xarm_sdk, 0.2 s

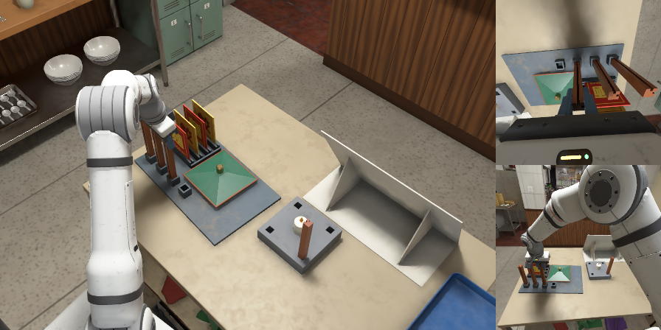R 560 362 189, 20 -4 -98, 22 98 0, 17. Base. Camera -85 -384 1207, 53 38 -76, 59 -81 1
arm.set_servo_cartesian([559.6, 361.6, 189.2, 179.8, 11.8, 167.4])
arm.set_gripper_position(134)
base.move(0.0, 0.0, 0.0)

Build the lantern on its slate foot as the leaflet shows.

arm.set_servo_cartesian([559.8, 361.7, 215.9, 179.8, 11.8, 167.3])
arm.set_gripper_position(1)
base.move(-0.2, 0.0, 0.0)
